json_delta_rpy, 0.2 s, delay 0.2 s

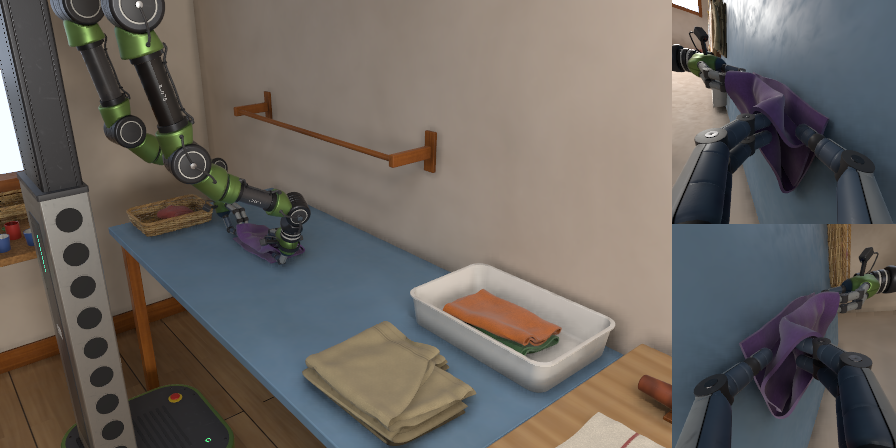R 452 -117 41, 8 85 -53, 13 52 85, 24, tips 0 -21 146, 12 20 147, -12 20 147. L 449 96 40, 7 -85 -53, -13 52 -85, 24, tips 0 21 145, 12 -20 146, -12 -20 146. Base. Camera -388 -1608 811, 54 75 -38, 80 -60 -3

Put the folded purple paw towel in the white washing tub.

{"right": {"position": {"x": 0.3, "y": -17.8, "z": 2.1}}, "left": {"position": {"x": -0.2, "y": 18.0, "z": 1.7}, "grip": 0.20}}
